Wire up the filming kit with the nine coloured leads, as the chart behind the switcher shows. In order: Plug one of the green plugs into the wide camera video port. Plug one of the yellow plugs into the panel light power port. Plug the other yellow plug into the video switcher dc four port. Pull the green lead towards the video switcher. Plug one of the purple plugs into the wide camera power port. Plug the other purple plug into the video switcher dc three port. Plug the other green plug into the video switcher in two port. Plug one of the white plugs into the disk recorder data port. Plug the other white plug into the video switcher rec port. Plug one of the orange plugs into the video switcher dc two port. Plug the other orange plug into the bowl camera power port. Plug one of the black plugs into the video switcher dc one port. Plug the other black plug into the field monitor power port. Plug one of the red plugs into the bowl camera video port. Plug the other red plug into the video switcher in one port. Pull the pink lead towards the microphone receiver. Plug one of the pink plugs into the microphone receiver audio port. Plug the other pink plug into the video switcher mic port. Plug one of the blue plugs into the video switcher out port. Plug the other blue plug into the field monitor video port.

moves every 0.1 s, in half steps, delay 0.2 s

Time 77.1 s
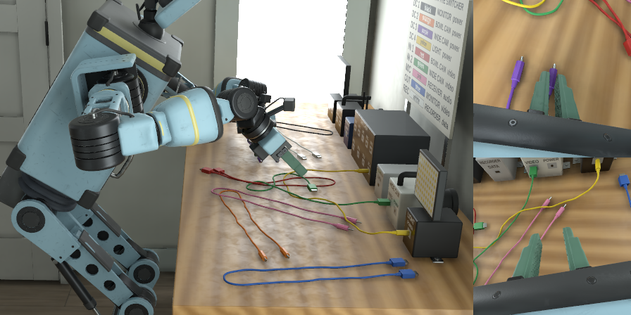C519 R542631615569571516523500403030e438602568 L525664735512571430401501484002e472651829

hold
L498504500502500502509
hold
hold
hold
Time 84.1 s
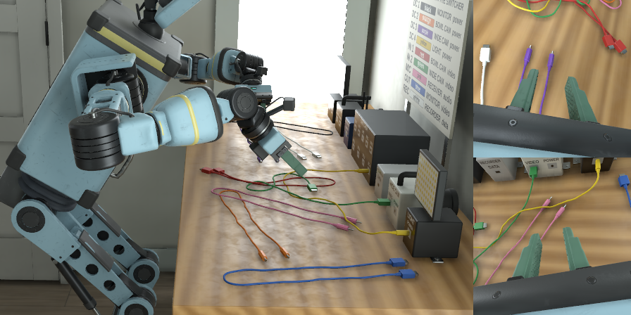C519 R542631615569571516523500403030e438602568 L522647750513571431402500483038e469625846

Le504460506
L500502500e504460504
Le504458504
L498500500e502460504
L498500500e500470504
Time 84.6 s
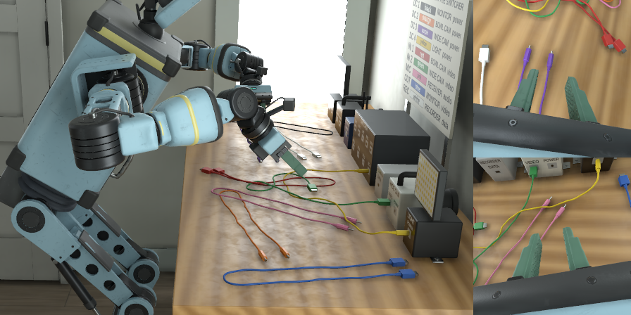C519 R542631615569571516523500403030e438602568 L522647750513571430401501483038e470612849

Le500484502
hold
hold
hold
L502508490500500502488
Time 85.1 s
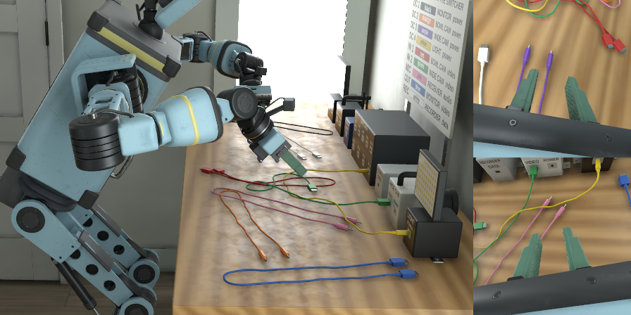C519 R542631615569571516523500403030e438602568 L522647750513570430402501483038e470608850

L505516476
L508526460
L510534450500502500500
L510544448
L510548452
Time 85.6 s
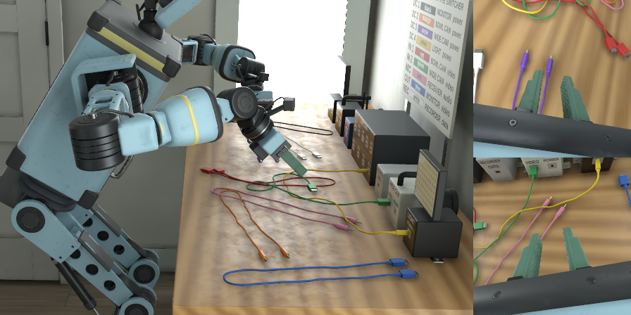C519 R542631615569571516523500403030e438602568 L524651744512571430401500483026e474609847

L505544464
L503538478
L502528488
L502516494
L500508498
